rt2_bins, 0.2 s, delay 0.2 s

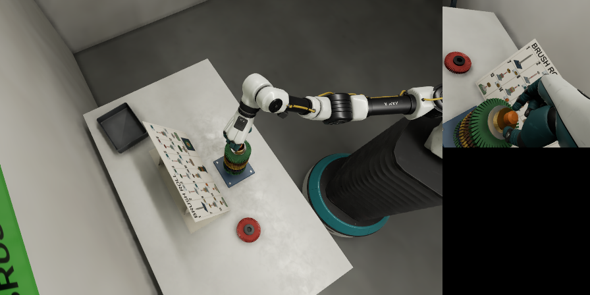R 540 -622 290, -1 0 -100, 99 17 -1, 16, tips 15 25 124, 15 68 125, 6 44 74, -10 40 66, -21 39 60. Base. Camera 864 -458 1145, -29 -22 -93, -64 76 2

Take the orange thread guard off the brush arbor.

0 128 128 128 128 128 128 234 128 133 128 128 125 128 128 128 128 128 128 128 128 128 128 128 128 128
